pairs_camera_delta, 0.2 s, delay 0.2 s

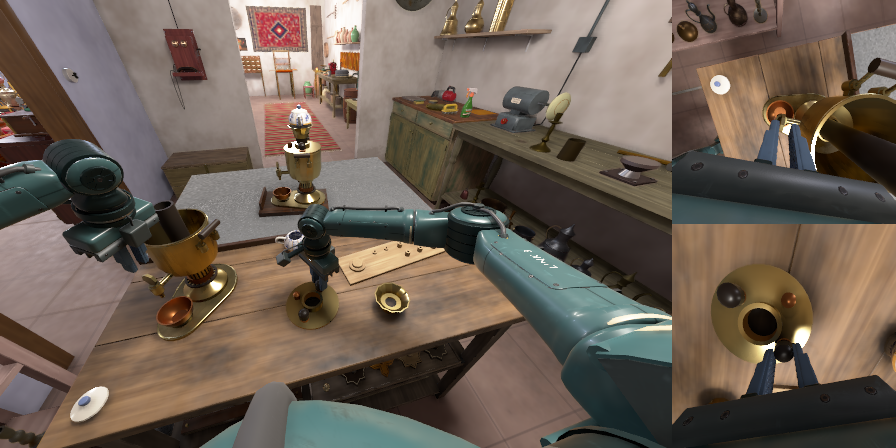R -46 159 617, 0 79 62, -66 -46 59, 25. L -396 74 443, -24 73 64, 21 -61 77, 15. Base. Head -14 38. Camera 551, 0 -79 -62

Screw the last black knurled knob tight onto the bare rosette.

R: position x=+0 y=+2 z=+0 rotation rx=-0.5 ry=+29.5 rz=+23.0 grip=-25 | L: position x=+0 y=+0 z=+0 | base forward=+0 left=+0 turn_left=+0.0
